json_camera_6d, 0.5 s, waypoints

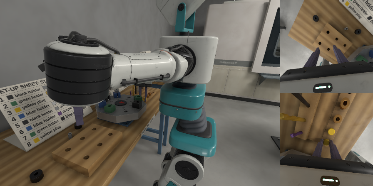R 24 53 1121, -2 94 35, 99 8 -14, 28. L -229 92 539, -2 94 35, -36 -33 87, 60. Base. Camera 472, 2 -94 -35
{"right": {"position": [0.024, 0.053, 1.121], "rotation": [0.158, -0.343, 0.926, 0.987, 0.075, -0.141], "gripper": 0.028}, "left": {"position": [-0.229, 0.092, 0.539], "rotation": [-0.934, 0.108, -0.342, -0.358, -0.333, 0.873], "gripper": 0.060}, "base": [0.000, 0.000, 0.000]}

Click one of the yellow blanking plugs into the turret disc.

{"right": {"position": [0.025, 0.020, 1.108], "rotation": [0.158, -0.343, 0.926, 0.987, 0.076, -0.141], "gripper": 0.000}, "left": {"position": [-0.229, 0.092, 0.539], "rotation": [-0.934, 0.109, -0.341, -0.358, -0.330, 0.873], "gripper": 0.060}, "base": [0.000, 0.000, 0.000]}
